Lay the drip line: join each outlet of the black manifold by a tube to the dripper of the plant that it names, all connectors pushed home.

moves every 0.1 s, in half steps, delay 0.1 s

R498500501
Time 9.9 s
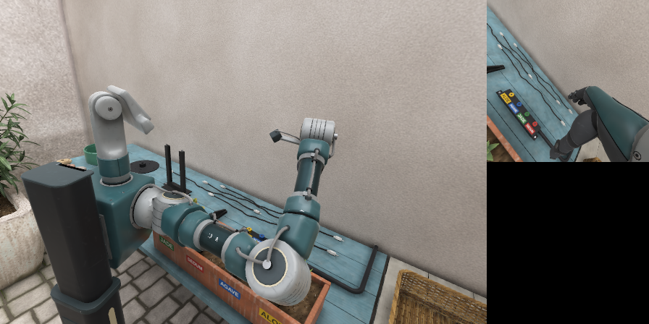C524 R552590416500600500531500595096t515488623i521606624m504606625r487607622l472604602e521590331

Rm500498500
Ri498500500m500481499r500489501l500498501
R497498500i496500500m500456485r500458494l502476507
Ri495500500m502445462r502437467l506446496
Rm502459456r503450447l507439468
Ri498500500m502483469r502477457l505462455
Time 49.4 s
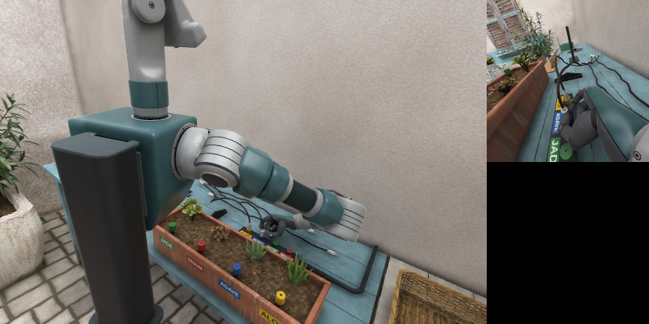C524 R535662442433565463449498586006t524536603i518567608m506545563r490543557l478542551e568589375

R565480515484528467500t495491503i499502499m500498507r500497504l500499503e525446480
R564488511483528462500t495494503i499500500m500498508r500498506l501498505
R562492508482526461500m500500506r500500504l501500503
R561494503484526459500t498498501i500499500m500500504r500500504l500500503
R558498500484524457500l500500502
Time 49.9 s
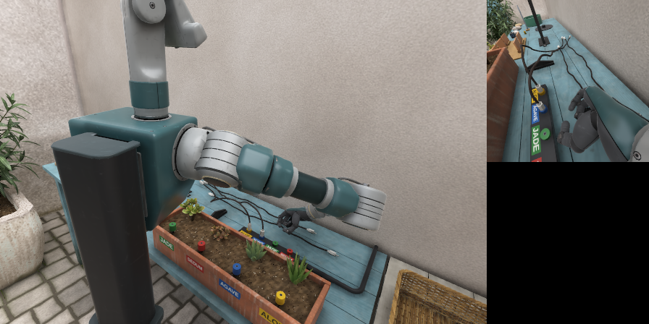C524 R552660445449579466475524594013t518528606i517568608m506544573r490540564l478540557e574576370

R556500497486522455500t499499500r500500502
R550500496486520455500m500500501r500500502
R551502494486518453500l501500501
R549502492488518451500
R550504489490516452500
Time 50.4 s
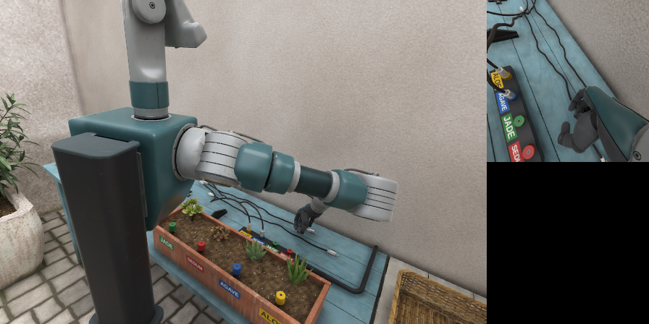C524 R566661444475589462501539592013t517527606i517567608m506543574r490540566l479540559e576569367

R547504486490516452500
R546506485492514451500l500499501
R548506483496514450500
R547506482498514448500e500500503
R547508479498514448500e499502506
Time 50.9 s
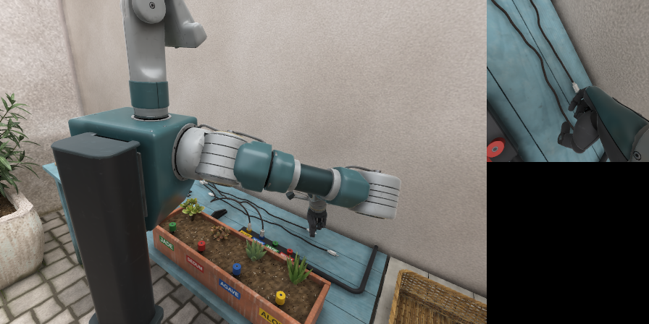C524 R581663439513590458533536587014t517527606i517567608m506543574r490540566l479539560e576568367

R547510479499512450500
R546512475502512450500
R545514470505512451500
R541514471506510452500
R538516473507510454500
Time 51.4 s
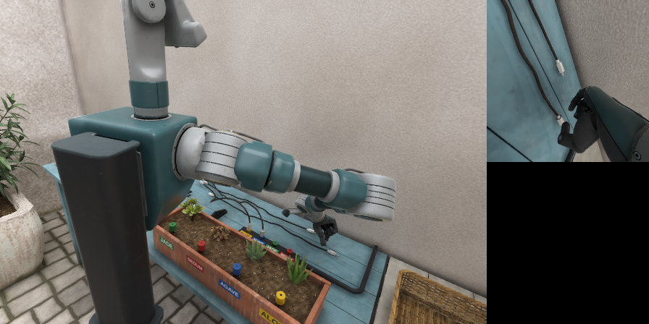C524 R593666433542580458552517584014t517527606i517567608m506543574r490540566l479539560e575571368

R527520479507510459500
R516520485507508467500
R507512492504504479500
R501504494
hold
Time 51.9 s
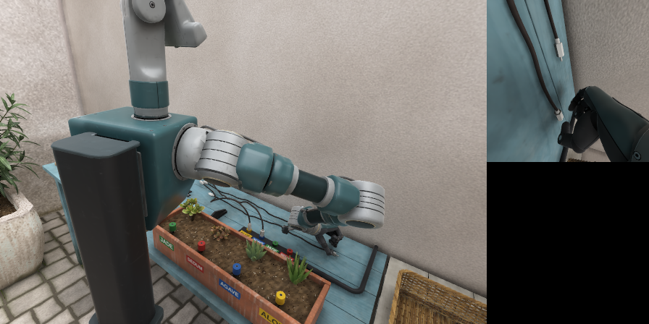C524 R599670430557571458559500581014t517527606i517567608m506543574r490540566l479539560e573578371

hold
R496508501
R491518502
R491522502
R497520500
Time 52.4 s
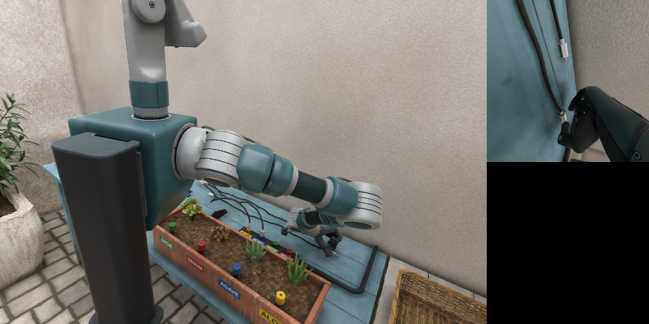C524 R598673430557571458559500581014t517527606i517567608m506543574r490540566l479539560e573580372

R499514498
R497508500
R497504500
hold
hold
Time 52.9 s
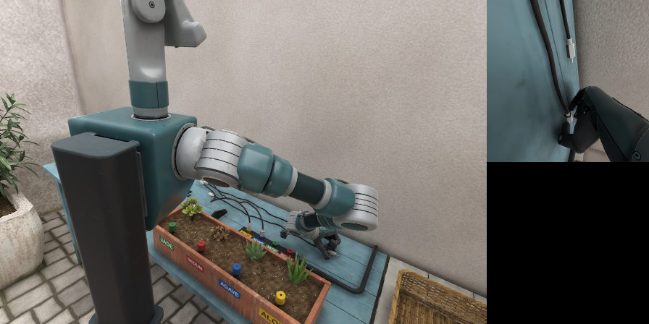C524 R598675430557571458559500581014t517527606i517567608m506543574r490540566l479539560e572581373

R499502498t501505500i501495500
hold
Ri501495500
Ri500495500
Ri500495500
R496504498t500501500i500495500
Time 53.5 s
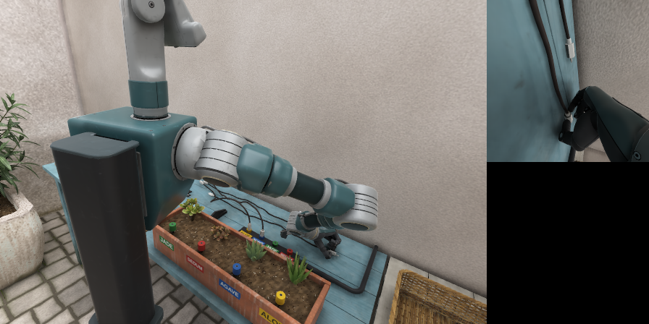C524 R598675431557571459559500581006t517532606i518561608m506543574r490540566l479539560e572581373

Rt500503500i501495500
Rt500499500i500499499
Rt501507496i501492495m500500498r500500498l500501498
Rt502515491i503484490m500500497r500500497l501500497
R495504496t503521488i504480487m500500497l501500497
Ri504481488m500500497r500500497l501500497
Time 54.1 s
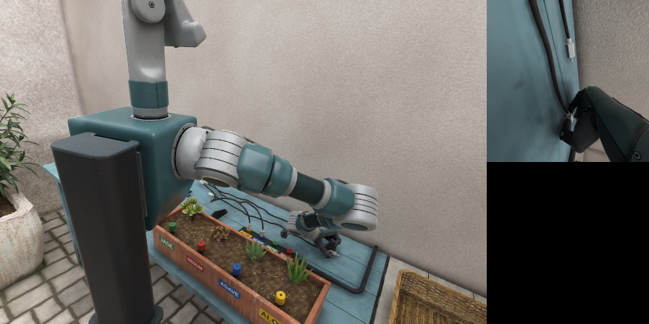C524 R598675431557570458559500581002t517534605i520559606m506543572r490540564l479539558e572581373

Rt503519490i503480488m500500497r500500497
R495506496m500500497l500500498
Rm500500497r500500497l500500498
Rm500500497l500500498
hold
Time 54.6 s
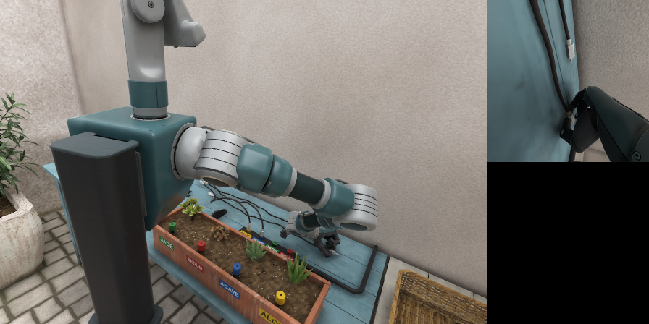C524 R598675431557571459559500581000t518536605i518559607m506543567r491540560l479539554e572581373

Rm500500497r499501498l500501498
R496502498
R489488509496496505500
R480472523494494512500m500501498r500501498l500501499e508478504
R463460544492492519500t502517490i504482488e508472514
R444460561488488524500t501513493i503485491l500501499
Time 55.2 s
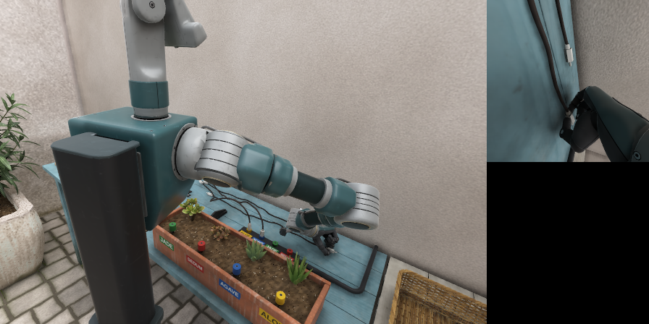C524 R595672434554573458556505583001t519536605i518558608m507544563r490541557l478541552e573578374

R429464575488486530500t500509496i502489494m500501498r500501498l500501499
R424466579487488533500t500507497i502491495m500501499r500501499
R420468577489488534500t500507496r500502499
R421468571488486537500m500500501
R425468563489486539500
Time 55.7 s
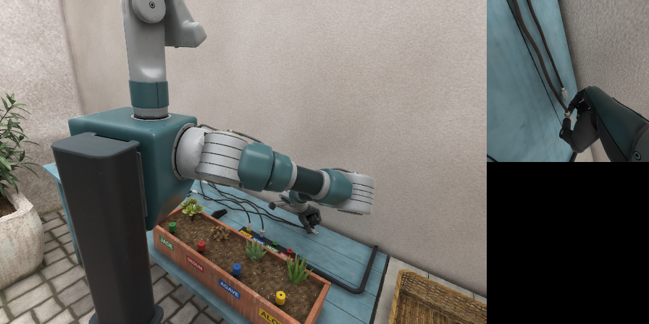C524 R577664453538581455541528587003t518535606i519558608m506545562r490543555l478542550e572576385

R427466556490488543500e493488541
R431468545491488545500e494486535
R434468536493488546500t500509495i501490494r500500501
R438468525494488548500t500509496i501491495
R444468516497488548500t500508496
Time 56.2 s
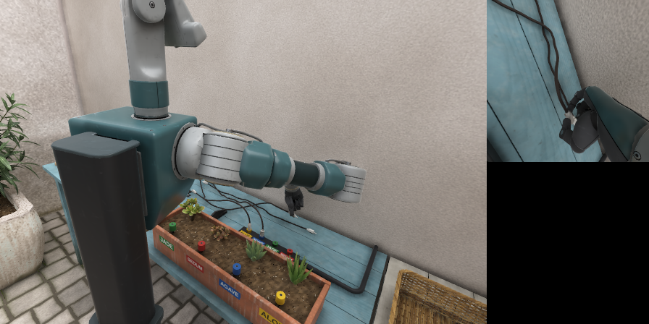C524 R557655466507587451513548587002t518535605i519558607m506545562r490543556l478542550e570574393

R448468505498488550500t500510495i501489494
R452470494500488548500t500508496i500491495
R458472485501490550500t500509495i501490494
R462472477502490549500t501512494i503488493
R466474466505488549500t500509495i502490494r499500499
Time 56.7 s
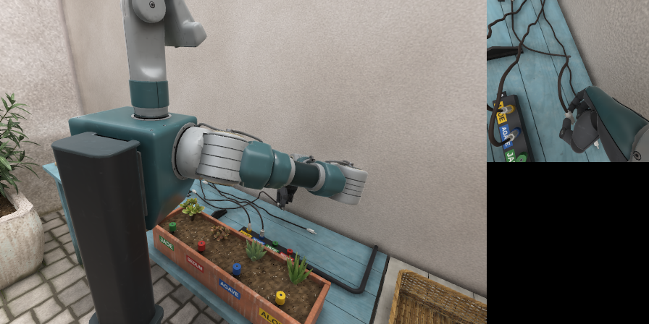C524 R544647465475583450483547587002t518535605i520558608m506545562r490543556l478542550e571575389

R470476455507488548500t500508496i500491495
R478480442508488549500t501510495i497490494
R481482433510486548500t502513494i502487492
R486490423511486547500t502515492i503485491
R491500413511486544500t502517490i504484489
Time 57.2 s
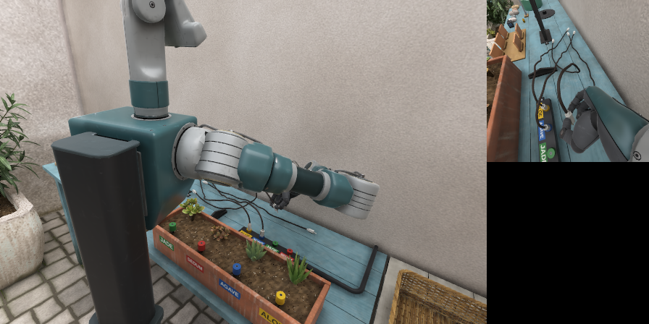C524 R538642450448571452457527586002t519535605i518558607m506545562r489543555l478542550e573577375

R497520408512486541500t502519489i504482488e500508452
R504538414514486537500i504481487e496516465
R504552434513488533500t502521488i505479486e489532486
R503558455510490525500t501517491i504482489e485542507
R500554477505492514500t500513494i503486492m500500499r500501499
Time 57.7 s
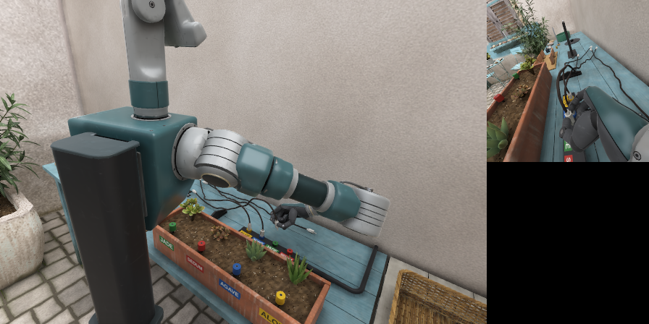C524 R538650432434558453444504583002t519535605i518558608m506545562r489543555l478542550e572583368

R497540490502496506500t499509496i502490494
R498522497t499510495i502489494
hold
Rt500510495m500500501r500499500
hold
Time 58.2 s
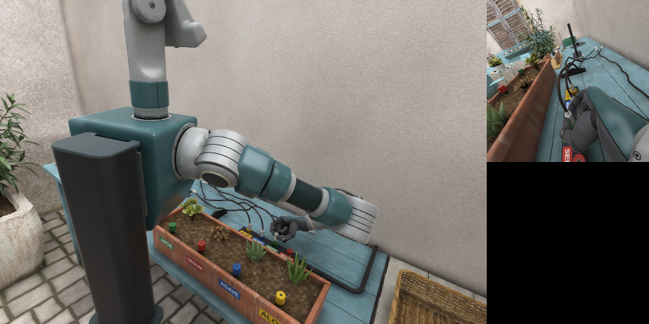C524 R538657430432556452442500581002t518535606i518558608m506545562r490544555l478542550e570587370

R497498500502500499500i502490494
R500500500505500504500t500509496i502490495
R500502500509500508500t500508496i502491495
R501504502511500511500
R501506502511500511500
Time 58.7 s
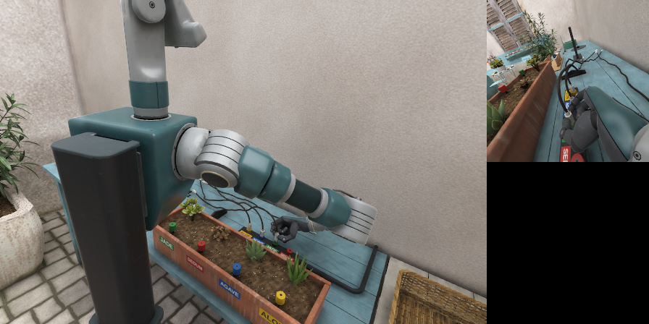C524 R539658430429555455442491581002t518535606i519558608m506545562r490543555l478542550e569588370

R500506500509500508500
Rt500507497
hold
R496498498
hold
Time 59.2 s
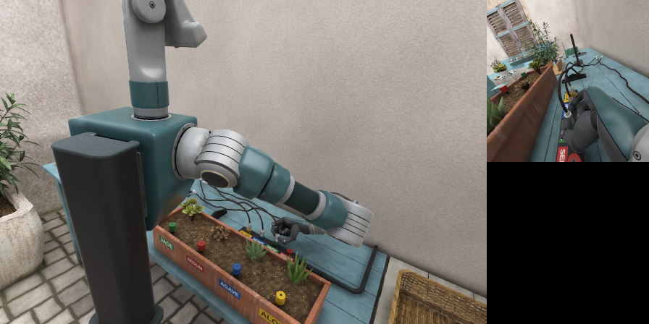C524 R539659431428554457442488581003t518534606i519558608m506545562r490543555l478542550e568590371

R494504502
R492510503
R494512502
R496508498
R498504497
Rt499508496
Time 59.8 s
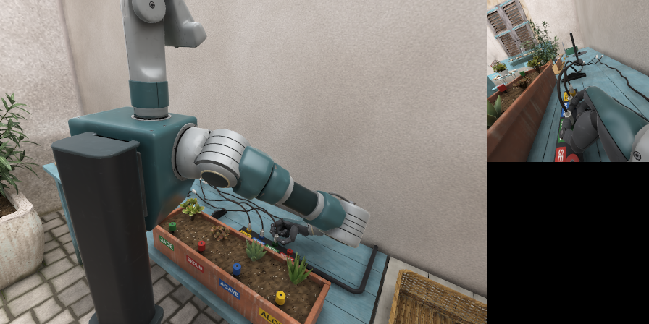C524 R538661431428554457442487581003t519534606i519558608m506545562r490543555l478542550e567592372

Rt500510495i502490494
Rt500512494i502488493
Rt500516492i502485491r500500501l500500501
R497504500t502523486i504478485m500500501
R499508498t502526483i505476482
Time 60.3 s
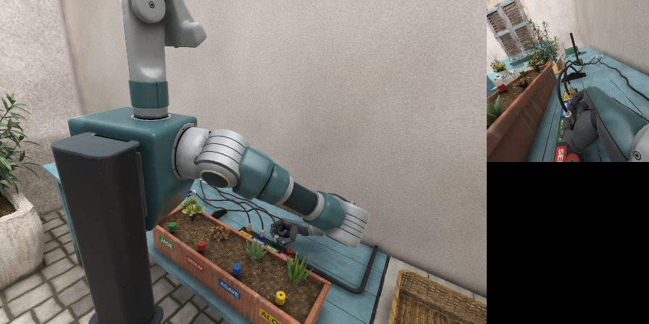C524 R539661431428554457442487581002t519535606i519558608m506545563r490543556l478542551e567592372

R499512496i505475481
R501514494
R504516492499500498500i506475480m500500499
R507520489
R507524487
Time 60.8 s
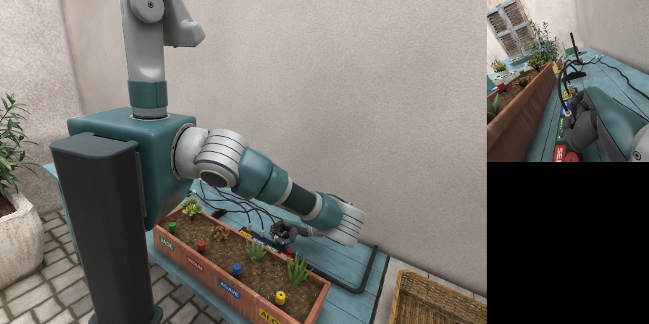C524 R539663431428554457442487581000t520537605i518559608m506545563r490543556l478542551e566593374

R509526485
R510524487
R512528486
R510526487
hold
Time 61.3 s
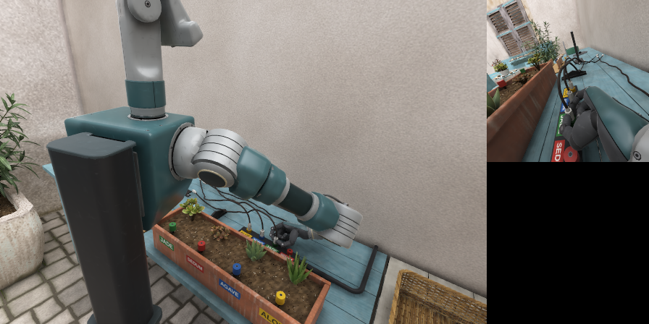C524 R539665430428554457442486580000t522541603i518563609m506545562r490543556l478542551e565595375

Rt499519486r500500499
hold
R507518492t499514491i505475486
R502508496t499505497i501490496r500500501
R498498497t500499500i500499500
R496498498t499499500i500501500
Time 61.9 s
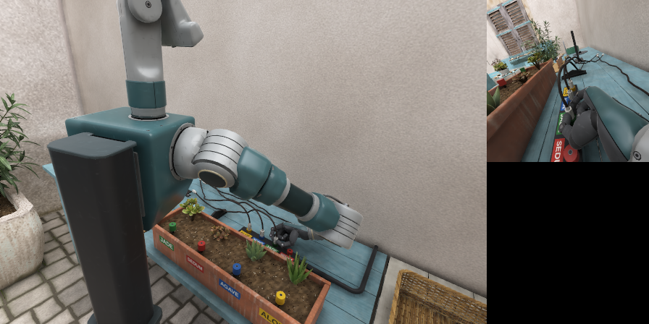C524 R539665430428555457442487580000t523541603i518565609m506545562r490543557l478542551e566594373

R499498498t500498500i500501500
R509486505498504497500t500497500i500501499
R523470517498508491500t499492501i500504499m500499502r500499501l500499501
R539464531494516479500t497490503i499504498m500499506r500498504
R547468537487522470500t496491504i499502499r500500504l501499503e524452492
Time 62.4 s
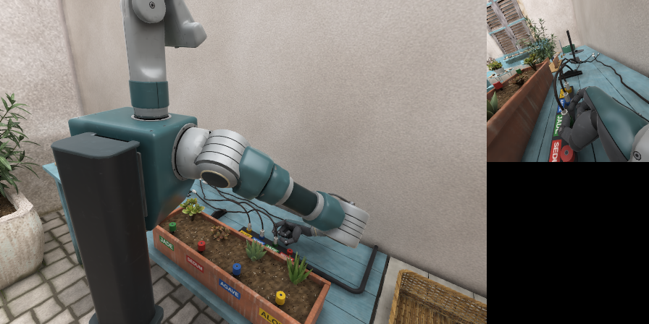C524 R544661433430558459446493584009t522533604i517569608m506544565r490542558l477541552e568590372

R546480540483526462500t496494502i500498500m500500506r500499504l501498506e522450493
R539492541483528458500i500497500m500500506
R534500537483528458500r500500502l500500503
R530504535484524457500t499499500m500500503r500500502l501500502
R527510532483522455500r500500502
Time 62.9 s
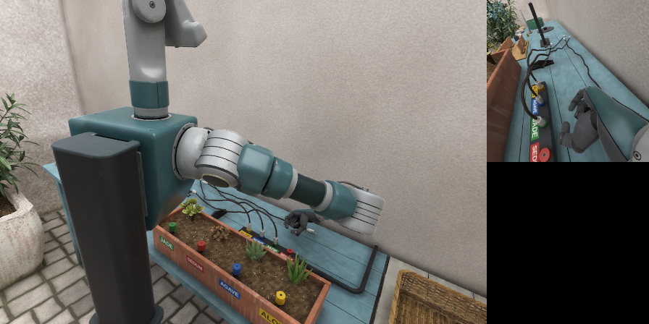C524 R556660444445575463470523593014t518527606i517567608m506544573r490541563l478540558e573579370

R524510532483522452500m500500501r500500502
R524510527485520451500r500500502l500500501
R522510526485518451500
R521510524486516450500r500499501
R520510525488514449500
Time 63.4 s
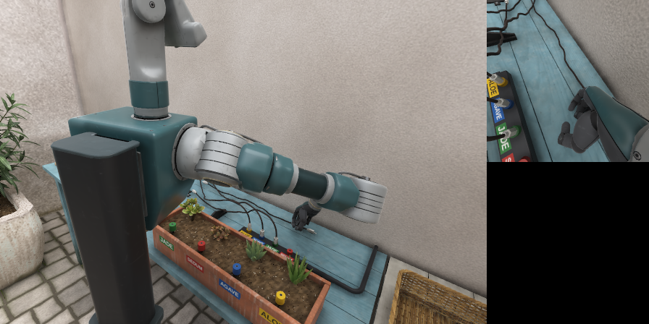C524 R563663451473587459499542591014t517527606i517567608m506544574r490541566l478539560e574575375

R521508524490512447500e498492540
R523508523492510448500
R524506522496508445500
R522508518498506446500
R525504519501504446500
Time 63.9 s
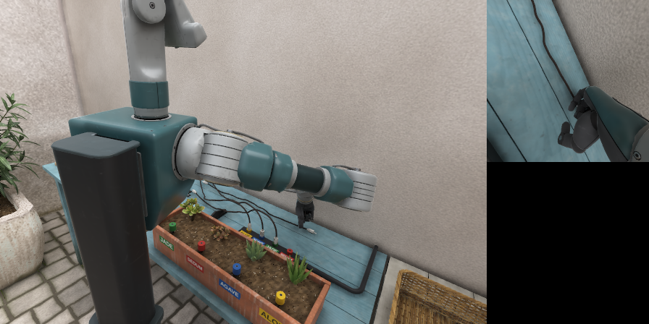C524 R571665457511588455527541587014t517527606i517567608m506544574r490540566l478539560e572575384

R527504515504504446500
R531502514508502445500
R531502511512500447500
R532502508516500449500
R529506505519500453500
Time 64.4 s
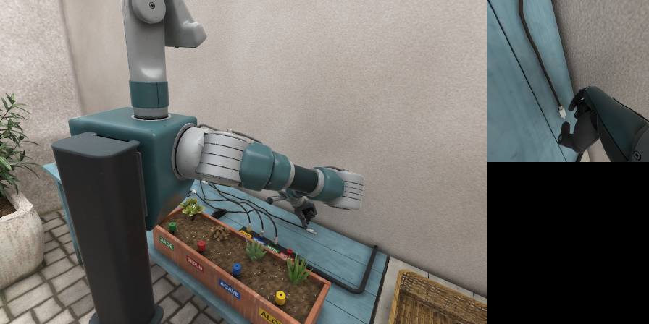C524 R581666461549578461543517589014t517527606i517567608m506544574r490540566l478539560e569580390

R522514503517500464500
R514522502513498475500
R507516499
R500506497502500496500
hold
